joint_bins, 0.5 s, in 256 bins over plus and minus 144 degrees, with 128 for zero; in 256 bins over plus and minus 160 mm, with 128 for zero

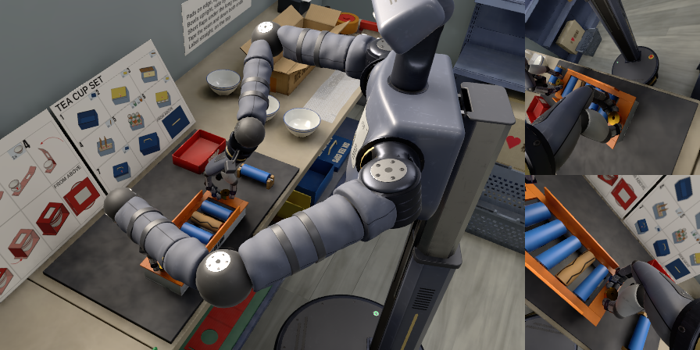R joints 85 24 -107 116 53 -82 108, 436 -35 80, -21 2 -98, 97 -13 -21, 20, tips 16 29 124, 23 63 125, 6 65 125, -10 41 59, -21 40 54. L joints 76 39 -89 77 106 -87 -107, 523 219 79, 16 13 -98, 78 60 21, 20, tips 15 -29 124, 24 -66 125, 6 -64 125, -10 -40 59, -21 -39 54. Torso joints 760. Base. Camera 206 921 1055, 10 -73 -68, -99 -17 3

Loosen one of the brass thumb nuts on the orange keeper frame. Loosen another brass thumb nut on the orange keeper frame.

135 133 121 126 139 157 73 12 128 131 127 128 126 127 128 127 128 128 129 126 128 129 126 127 137 128 139 122 149 178 13 129 126 128 127 129 128 128 128 128 127 127 126 128 127 127 128 128 128 128
